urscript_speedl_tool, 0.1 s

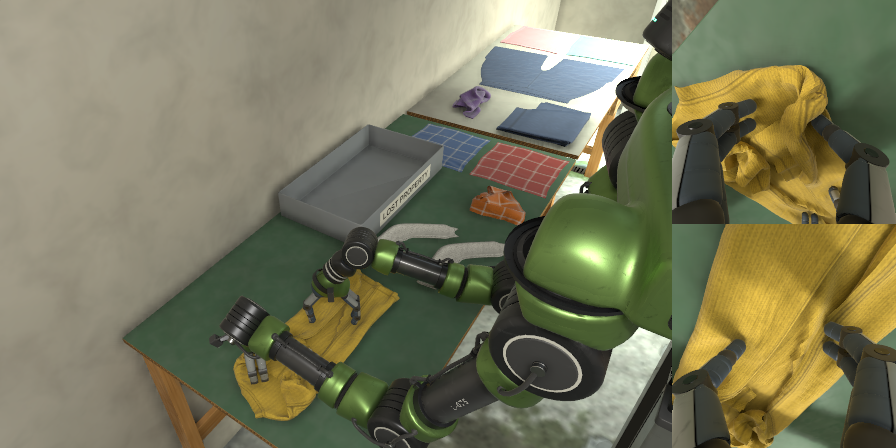R -49 984 865, 0 100 0, 100 0 2, 86, tips 0 -52 146, 12 51 147, -12 51 147. L -221 977 727, 0 100 0, -24 0 97, 61, tips 0 40 145, 12 -38 147, -12 -39 147. Base. Camera 1004, -3 62 78, 100 4 0

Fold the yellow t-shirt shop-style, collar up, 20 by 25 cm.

speedl(in_tool([0.000, 0.000, 0.000, 0.00, 0.00, 0.00]), a=5) # right
rq_move(82) # right
set_thumb([0.000, -0.019, -0.001]) # right
set_index([0.000, 0.000, 0.000]) # right
set_middle([0.000, 0.000, 0.000]) # right
speedl(in_tool([0.007, -0.019, -0.094, 0.00, -0.01, -0.09]), a=5) # left
rq_move(133) # left
set_thumb([0.000, 0.000, 0.000]) # left
set_index([0.000, 0.000, 0.000]) # left
set_middle([0.000, 0.000, 0.000]) # left
set_base([0.000, 0.000, 0.00])
